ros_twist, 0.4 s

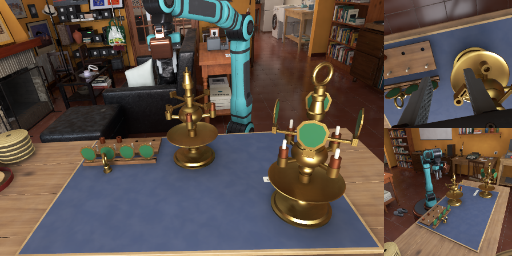R 577 -206 1164, 0 1 -100, -28 96 1, 42. Base. Camera 1421 155 1405, -83 -28 -47, -28 96 -8

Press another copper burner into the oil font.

twist: {linear: {x: 0.041, y: -0.233, z: -0.161}, angular: {x: 0.01, y: 0.00, z: -0.95}}
gripper: {position: 0.042}
cmd_vel: {linear: {x: 0.000, y: 0.000}, angular: {z: 0.000}}
